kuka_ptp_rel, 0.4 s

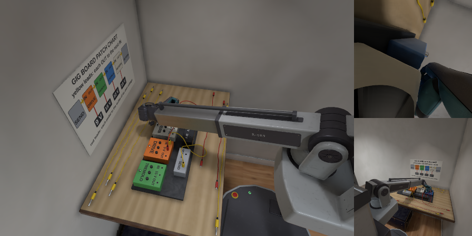R joints 9 71 295 -67 -109 37, 631 -274 82, -91 -28 -31, 29 -96 1, 9, tips 17 28 104, 18 67 105, 6 36 87, -8 31 78, -18 32 70. Torso joints 695. Base. Camera 358 534 902, 24 -65 -72, -94 -33 -1

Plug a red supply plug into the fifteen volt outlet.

PTP_REL {A1 -0.12, A2 0.26, A3 0.8, A4 0.20, A5 0.15, A6 -0.23}
GRIP(8.0)
